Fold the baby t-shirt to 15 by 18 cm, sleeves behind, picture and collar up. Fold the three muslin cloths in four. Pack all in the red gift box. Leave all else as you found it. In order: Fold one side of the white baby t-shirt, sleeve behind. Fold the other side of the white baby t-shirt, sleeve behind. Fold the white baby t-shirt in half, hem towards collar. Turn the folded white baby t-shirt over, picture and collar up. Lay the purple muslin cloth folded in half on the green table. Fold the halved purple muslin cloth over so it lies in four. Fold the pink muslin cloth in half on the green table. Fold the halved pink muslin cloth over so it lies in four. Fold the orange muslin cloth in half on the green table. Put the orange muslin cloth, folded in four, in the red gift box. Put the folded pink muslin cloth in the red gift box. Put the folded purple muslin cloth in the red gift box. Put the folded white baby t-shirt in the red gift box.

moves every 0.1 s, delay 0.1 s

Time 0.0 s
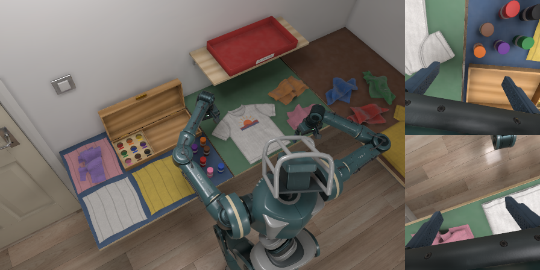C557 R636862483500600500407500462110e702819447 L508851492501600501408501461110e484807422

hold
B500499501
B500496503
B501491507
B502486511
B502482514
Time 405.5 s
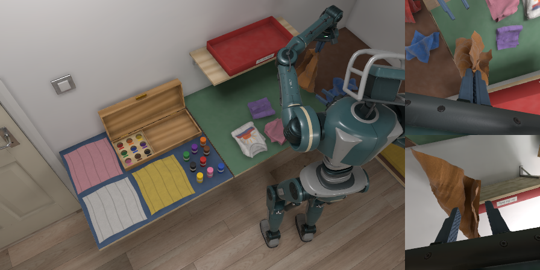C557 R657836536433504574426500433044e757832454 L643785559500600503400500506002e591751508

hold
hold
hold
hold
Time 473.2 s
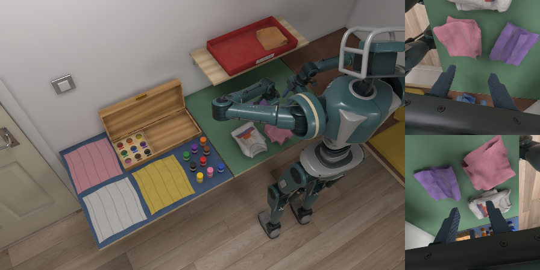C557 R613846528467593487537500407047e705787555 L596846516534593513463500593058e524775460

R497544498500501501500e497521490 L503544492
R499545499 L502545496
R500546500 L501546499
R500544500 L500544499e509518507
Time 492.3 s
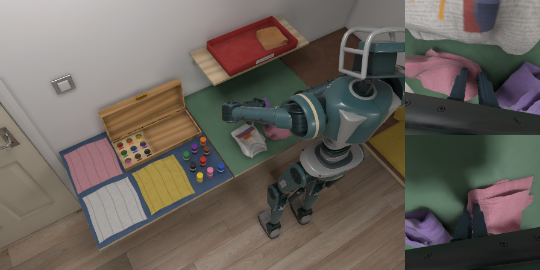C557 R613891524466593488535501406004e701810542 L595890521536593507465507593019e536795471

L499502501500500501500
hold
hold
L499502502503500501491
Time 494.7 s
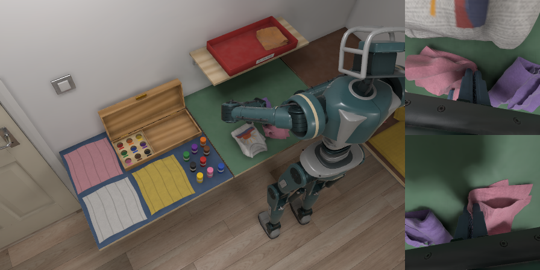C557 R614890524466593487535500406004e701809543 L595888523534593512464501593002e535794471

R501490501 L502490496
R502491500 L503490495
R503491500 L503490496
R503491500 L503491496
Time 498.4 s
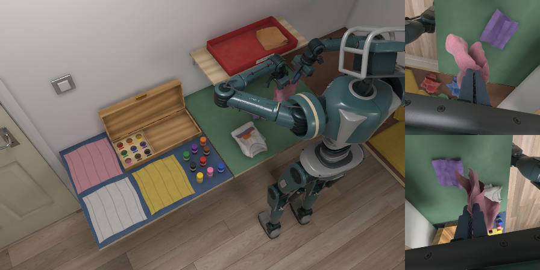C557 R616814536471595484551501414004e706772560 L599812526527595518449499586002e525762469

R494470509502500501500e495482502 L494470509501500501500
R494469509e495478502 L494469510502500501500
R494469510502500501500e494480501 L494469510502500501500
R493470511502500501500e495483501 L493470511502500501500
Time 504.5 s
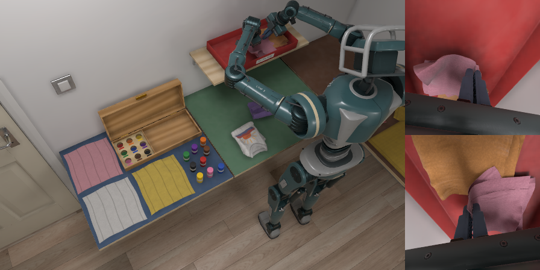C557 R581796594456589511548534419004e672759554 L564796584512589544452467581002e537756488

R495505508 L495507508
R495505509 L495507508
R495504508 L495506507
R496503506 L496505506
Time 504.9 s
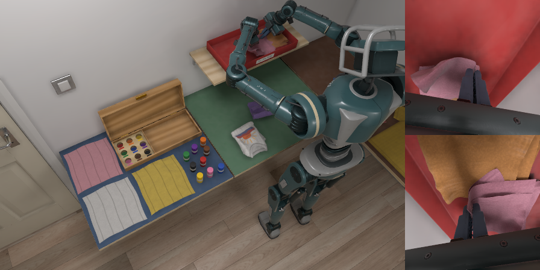C557 R579798597456589511548534419004e667759552 L562799587511589544452466581002e538757490

R497502504501500500500 L497504504
L499502502
R500500501
hold
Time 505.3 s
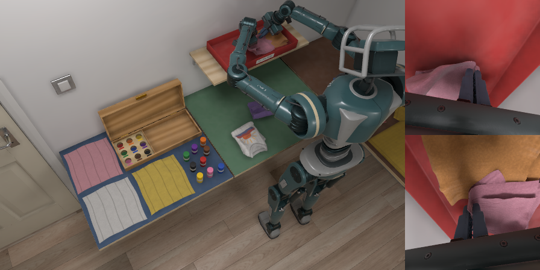C557 R578799599456589511549534420004e664759550 L561800589511589544452466581002e540758492

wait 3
R500501500 L500501500
R500502501 L500503500
hold
hold
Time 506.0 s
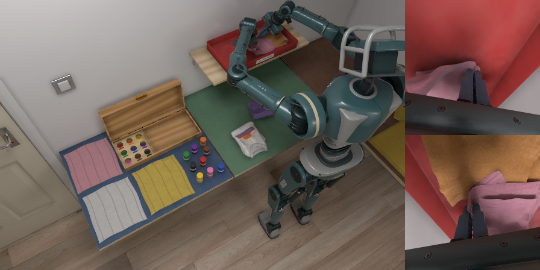C557 R578800599456589511548534419004e664759550 L561801589511589544452466581002e540758492

hold
R500500500500500500516 L499501500500500500518
hold
L500500501
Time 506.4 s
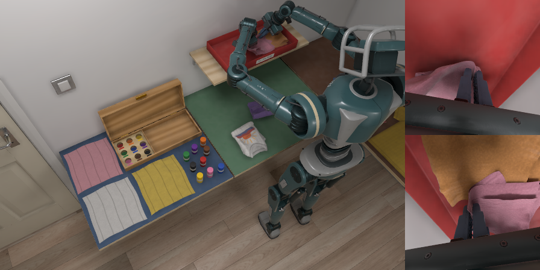C557 R578800599456589511548534419008e664759550 L561801589511589544452466581011e539759491

hold
hold
hold
R499500501501500501500 L499500501501500500500
R498500503502500501500 L498500503502500501500
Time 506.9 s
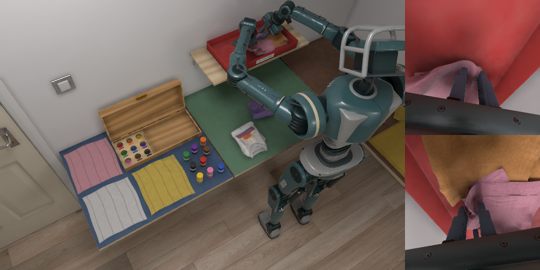C557 R578800599456589511548534419020e664759550 L561801589511589544452466581020e540759492

R497500505503500502500 L497500505503500502500
R496499506503500502500 L496500506504500503500
R496499506503500502500 L496500506504500502500
R496498505504500502500 L496499505503500502500
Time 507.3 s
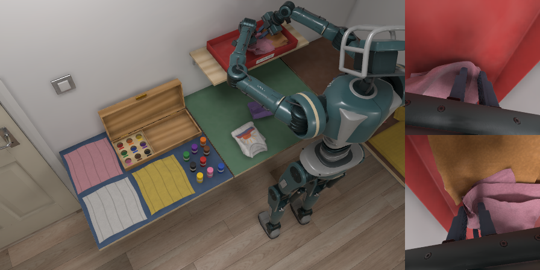C557 R577800601453587514547538421020e664759550 L560801591509587548453461579020e539759491

R497497505504500502500 L496497505503500502500
R498497505503500502500 L498495505503500502500
R498496504502500502500 L498495504
R498497502 L499496502502500501500
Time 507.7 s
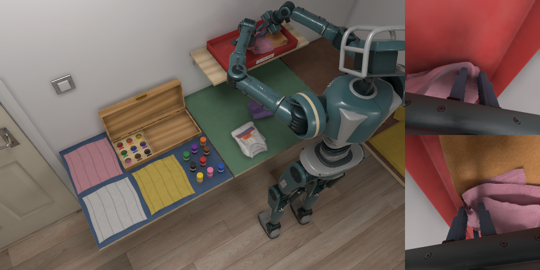C557 R575799603451585519546544423020e664759550 L559800593507585552454456577020e539759491

R499498501 L499498501
hold
hold
hold
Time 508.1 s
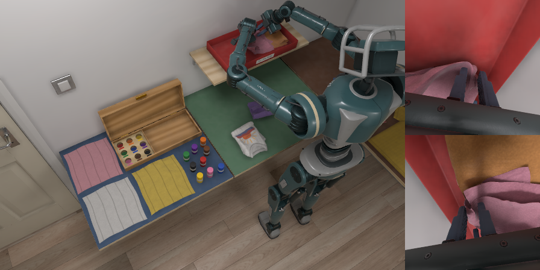C557 R575798604450585520546545423020e664759550 L558799594506584554454455576020e539759491

R501495499 L501494499
R501489498 L502487498499500500500
R503483496499500499500 L503480496498500499500
R504480493497500498500 L504477493497500498500e500485499
R506478490495500497500 L505477490495500497500
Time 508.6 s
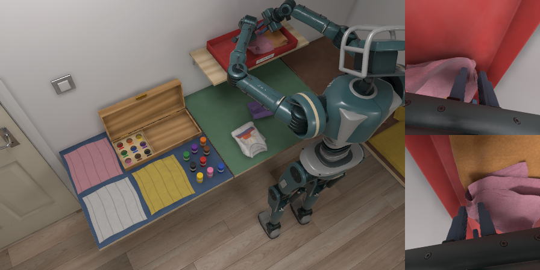C557 R576794603451585519546544423020e665757550 L559794593506585552454456577020e539757491

R508479487494500496500 L507478487494500496500
R510480484493500496500 L510480484493500496500
R512484482493500495500 L512483482492500496500
R513488480493500495500e510491505 L512488481493500496500
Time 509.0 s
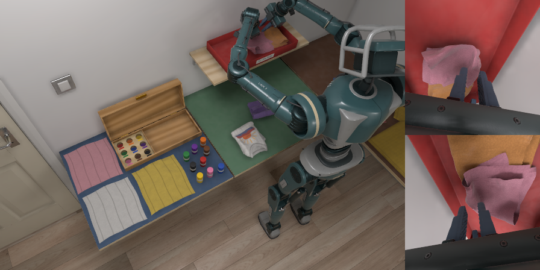C557 R579785598455589512548535420020e665752550 L562785587511588545452465580020e539751491

R512493480494500496500e513495507 L512493481494500496500
R513497480494500497500e517500508 L512496480495500496500
R513499479495500497500 L513498480495500497500
R513499479495500497500 L513499479495500497500
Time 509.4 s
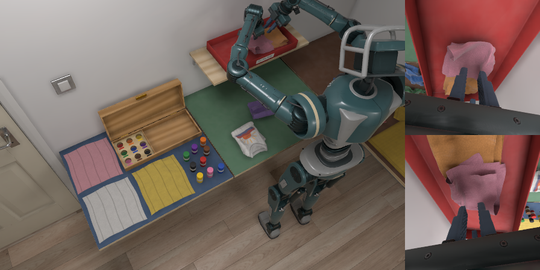C557 R584781589460592504550525417020e671750553 L567781579516592537450475583020e538749489

R513498478496500498500 L514498479496500497500
R514499478496500498500 L514499478496500498500
R515500477496500498500 L514500477497500498500
R515500476497500498500 L514499477497500498500e493497489
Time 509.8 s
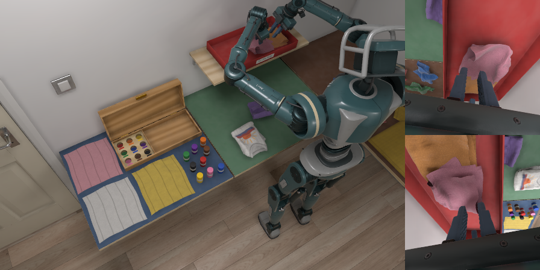C557 R589780580463593498550518415020e678751556 L573780570519593531449482584020e535749485

R514500476498499498500 L514500477
R511500481498499499500 L512499481498500499500
R508500487 L508500487
R504500494 L504500494
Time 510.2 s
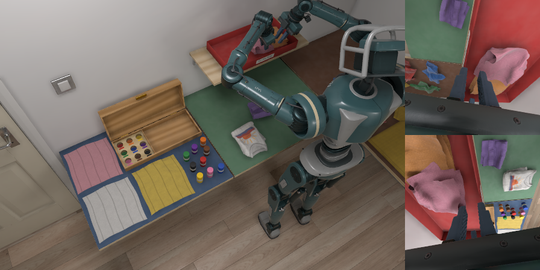C557 R595780570465594495551515415020e685753558 L578780560521594529449485585020e532748481

hold
hold
hold
R497500505501500500487 L497500505501501500487
R494500512502500501500 L493501512502500501500
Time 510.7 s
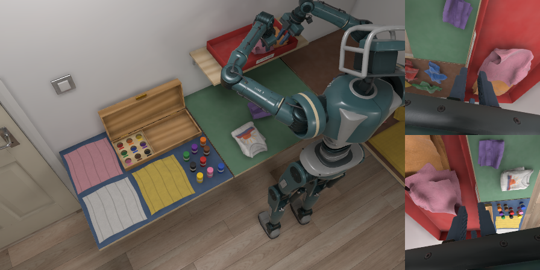C557 R596780569465594495551514415020e686753558 L579780559521594528449486585020e532748481

R490501519503500502500e493495498 L490502519503500502500
R488502524504500502500 L488503523504500503500
R488503526504500503500 L488503524504500503500
R488504525505500503500 L487504524505500503500
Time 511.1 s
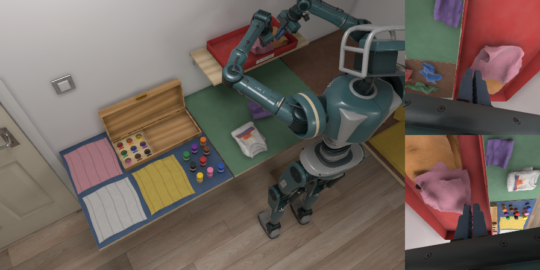C557 R593781576463593498551518416004e682752558 L576781566519593532450481584003e534749483

R488504524505501503500 L488505524505500503500
R488504524506500503500 L488505524505500503500
R489505524506500504500 L488505524506500504500e506499508
R490507524506500504500 L489506524507500504500
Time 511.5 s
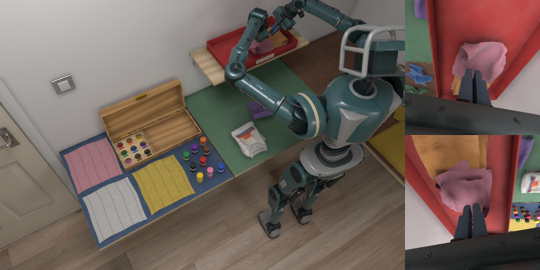C557 R588782586460591505550526417004e677752556 L570782576515591538451474583003e536750487

R489508523507500504500 L490507524507500504500
R489509523507500505500 L490509524507500504500
R490510523507500505500 L489511524507500504500
R491512521507500504500 L490512523507500504500
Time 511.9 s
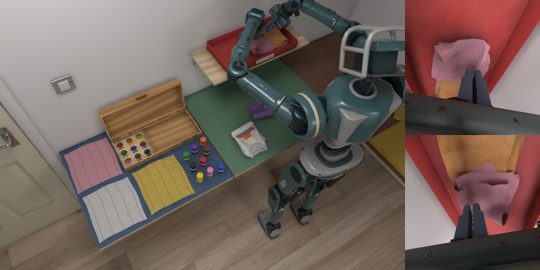C557 R583786597454588513548537420004e674754555 L566786587510588547453463580003e539751491

R492514519506501504500 L492515520506500504500
R493515516505501503500 L493517516505500503500
R495514511503500502500 L495515512504500502500
R496510507502500501500 L496512508
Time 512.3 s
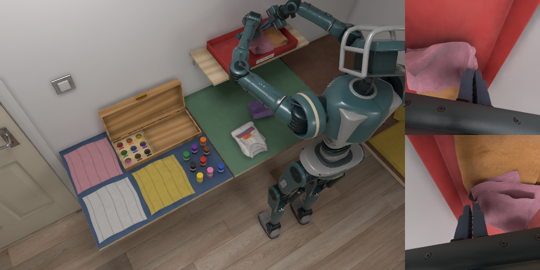C557 R580792605450584521545546424004e671758554 L563792595506584554455454576003e541755494

R498506504 L499506503
L500502501
hold
hold
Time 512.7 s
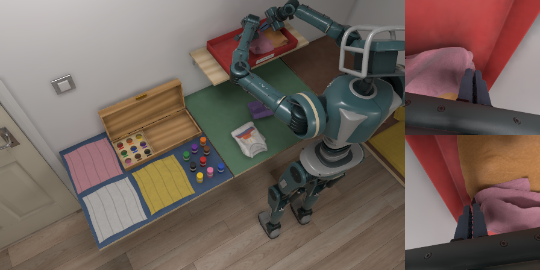C557 R579795607449583522545548425004e669759553 L562795598505583556455452575003e542757494

R500501500 L500502500
R500503500 L500503500
R500506500 L500505500
R500507501 L499507500
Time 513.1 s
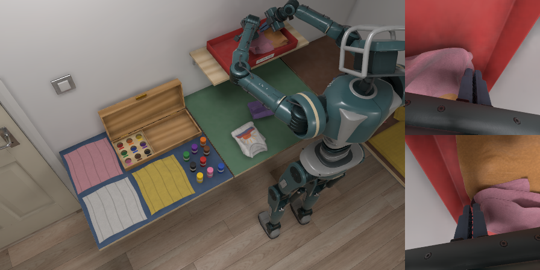C557 R579796607449583522545548425004e669760553 L562796598505583556455452575003e542758494

R500508501 L499508501
R499508500 L499507501
R499508500 L500507501
R500508501 L500508500
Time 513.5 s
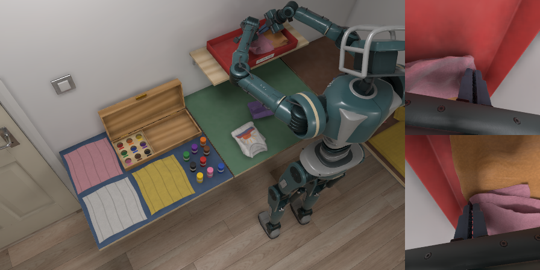C557 R579799607449583522545548424004e669761553 L561799598505583556455452575003e542759494

R500508501 L500508500
R500507501501500500497 L500507500500500500497
R500506500 L499507500500500501503e500499500
R500505501500500500505 L499505501
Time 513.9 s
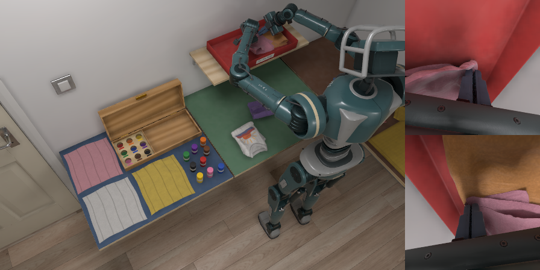C557 R579802607449583523545548425000e669763552 L561802598505583556455452575000e542761494

L500503501
hold
hold
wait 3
R500496500 L500498500
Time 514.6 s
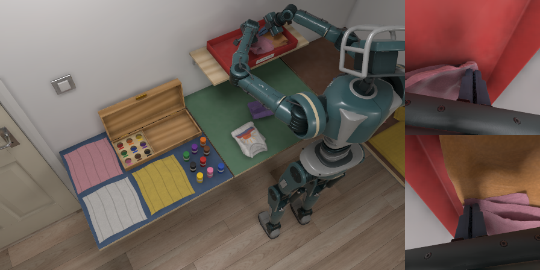C557 R579803607449583523545548425003e669764552 L561802598504583556456451575003e542760494

R500490499 L501492499
R501484498e503488503 L502485498
R502481496 L502480497
R504480495499500500500 L503479495500500499500
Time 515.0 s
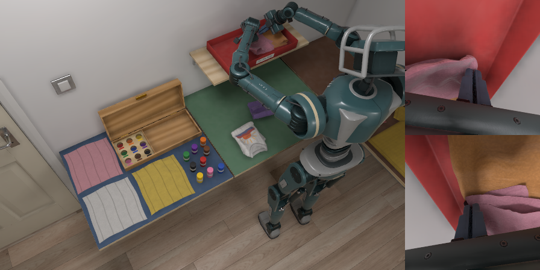C557 R579798607449583523545548425003e670761553 L562798597504583556456452575003e542759494

R504481494498500499500 L504480494499500499500
R505482492497500498500 L504482491496500498500
R505483488495500497500 L505482488494500497500
R506486487494500496500 L506485486494500496500e498488497
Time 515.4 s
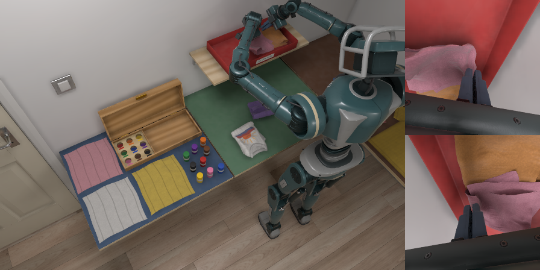C557 R581790604450584520546545423003e672757554 L563790594506585553454455577003e541755493

R506487487494500496500 L506487486495500496500
R506490486495500497500 L506491485495500497500
R507493485495500497500 L507492485495500497500
R508493485495500497500 L508492485495500497500
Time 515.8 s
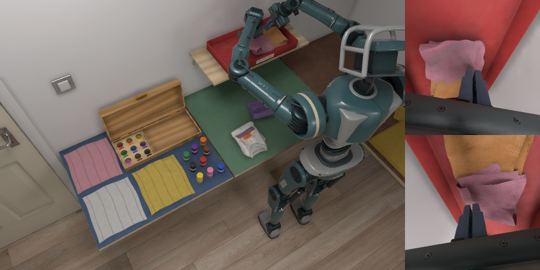C557 R583785597455588513548536420003e672753554 L566785588510588546452464580003e540751492

R509493485496500497500 L508493483496500497500
R509494484496500498500 L508494482496500498500
R508495482496500498500 L508495482496500498500
R509496482496500498500 L509495482496500497500
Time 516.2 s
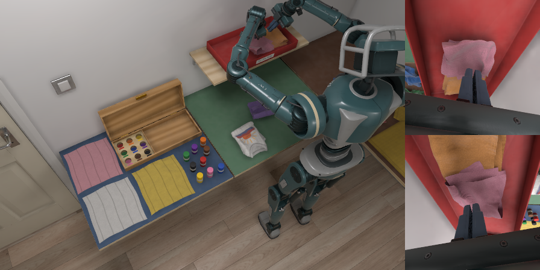C557 R587782591458590507549529418003e676752555 L569782580514590541451470582003e538750489

R510496481496499497500 L509496481496500497500
R511497480496500497500 L510497480496500498500
R510498480497500498500 L510498479496500498500e494496491
R509499484497500499500 L508498483
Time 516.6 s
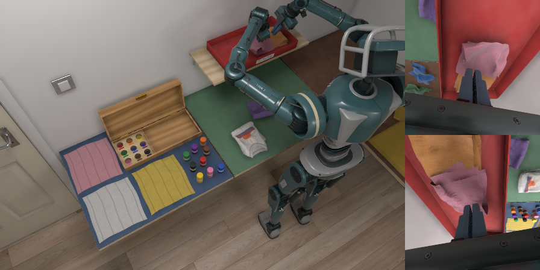C557 R591780582461592503550523416003e680752557 L573780572517592535450477584003e536749486

R506500489 L506499488498500499500
R503500495499500499500 L503501494
hold
hold
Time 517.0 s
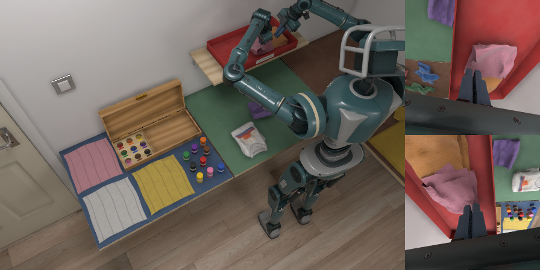C557 R593780578462593500550521416003e683753558 L575780568518593534450479584003e534748484

hold
R504500492499500500537 L505500493499500499537
R508501483497500499500 L509500484498500498500
R513501475496499498500 L513500475497500497500
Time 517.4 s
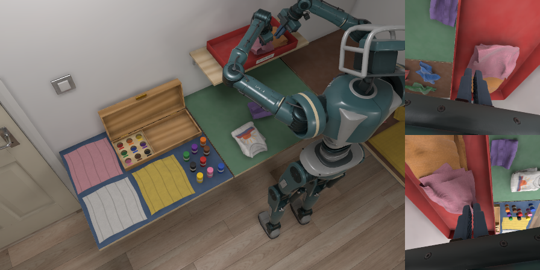C557 R594780576462593499550520416010e684753558 L576780566519593532450481584010e534748483

R516501470495499498500e515501504 L515501470496500497500
R516502468495500498500 L516501469496500497500
R516502469495500498500 L516502469496500497500
R515503469495500498500 L515503470496500497500e493500487
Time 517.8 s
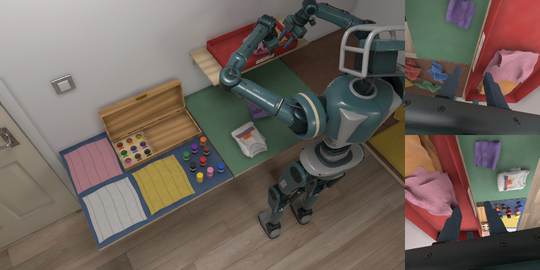C557 R600781564465593493551513415040e690754559 L582780553523593528449487585040e531749478

R515504469496500498500 L515504470496501497500e493499487
R515508468496501498500 L514507470497501497500
R515513468496501499500 L514511469498502497500
R513518469497502499500 L514515471498503497500
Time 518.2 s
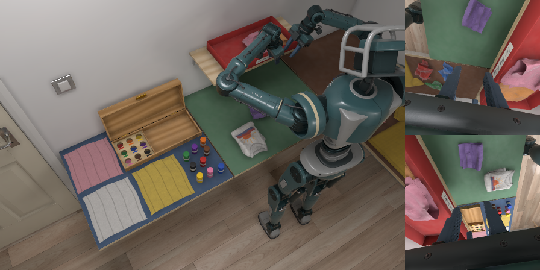C557 R606783550467594488550507414040e695756560 L589783540527594523449493586040e527750473

R512520471497503499500 L512518474498503498500
R509522477497503500500 L509521480498503498500
R507524483498502500500 L506523485498503499500
R505527487498502499500 L503527489498503499500
